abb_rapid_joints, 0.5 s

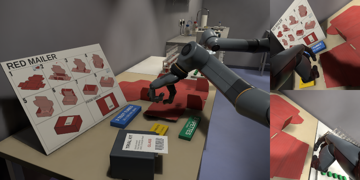R joints 8 58 -19 113 30 -69 48, 565 -359 66, -1 -1 -100, 98 -22 -1, 4, tips 17 32 108, 25 61 108, 6 44 75, -13 40 66. L joints 24 43 -40 116 15 -86 66, 563 175 70, -1 1 -100, -97 -22 1, 5, tips 17 -31 107, 25 -61 109, 6 -43 75, -13 -40 67. Torso joints 688. Base. Camera 354 868 404, 39 -85 -36, -91 -41 -1
T_ROB_R: MoveAbsJ [7.6,57.9,-18.6,113.3,30.5,-68.9,48.3], vmax, fine, tool0;
T_ROB_R: g_MoveTo 4.3;
T_ROB_R: Set_thumb [17.3,31.6,107.6];
T_ROB_R: Set_index [25.2,61.0,108.5];
T_ROB_R: Set_middle [5.6,43.8,74.9];
T_ROB_R: Set_ring [-13.1,40.3,66.4];
T_ROB_L: MoveAbsJ [23.8,43.1,-40.5,116.4,15.2,-86.0,65.7], vmax, fine, tool0;
T_ROB_L: g_MoveTo 4.9;
T_ROB_L: Set_thumb [16.9,-31.0,107.5];
T_ROB_L: Set_index [25.3,-61.4,109.1];
T_ROB_L: Set_middle [5.6,-43.4,75.1];
T_ROB_L: Set_ring [-13.1,-40.4,66.7];
Set_torso [688.5];
Set_base [0.0,0.0,0.0];

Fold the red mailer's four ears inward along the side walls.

T_ROB_R: MoveAbsJ [7.6,57.9,-18.6,113.2,30.4,-68.8,48.3], vmax, fine, tool0;
T_ROB_R: g_MoveTo 59.5;
T_ROB_R: Set_thumb [17.5,-7.8,122.9];
T_ROB_R: Set_index [28.6,101.7,124.6];
T_ROB_R: Set_middle [5.6,43.9,75.3];
T_ROB_R: Set_ring [-13.1,40.3,66.3];
T_ROB_L: MoveAbsJ [23.8,43.0,-40.5,116.3,15.1,-86.0,65.7], vmax, fine, tool0;
T_ROB_L: Set_thumb [17.0,-31.0,107.5];
T_ROB_L: Set_index [24.7,-61.6,109.2];
T_ROB_L: Set_middle [5.6,-43.4,75.2];
T_ROB_L: Set_ring [-13.2,-40.5,67.0];
